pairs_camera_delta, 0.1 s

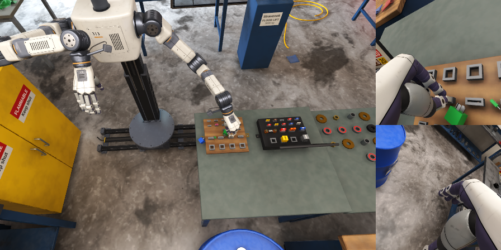R -353 -103 815, 4 50 86, 7 86 -50, 96, tips 15 -12 123, 21 106 124, 4 106 125, -13 107 122, -28 104 102. L 237 45 1190, 4 51 86, -53 -72 44, 0, tips 14 -39 125, 17 -50 125, 6 -44 73, -10 -40 65, -22 -39 58. Base. Camera 2019, -4 -50 -86

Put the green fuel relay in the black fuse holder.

L: position x=+0 y=-3 z=+2 rotation rx=-1.4 ry=-1.7 rz=-1.3 thumb thumb_x=+0 thumb_y=+0 thumb_z=-1 index index_x=+0 index_y=-4 index_z=+1 middle middle_x=+0 middle_y=+0 middle_z=+0 ring ring_x=+0 ring_y=+0 ring_z=+1 little little_x=+0 little_y=+0 little_z=+0 | base forward=+0 left=+0 turn_left=+0.0
